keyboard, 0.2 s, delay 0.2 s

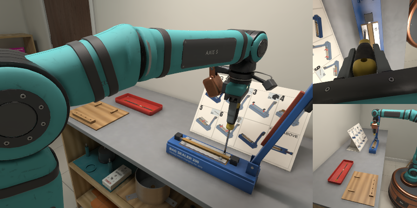R 256 299 555, 1 100 0, -57 0 -82, 33. Base. Camera 518, 1 42 91, 100 -2 0

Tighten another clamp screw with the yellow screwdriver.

> w1 e23 x10
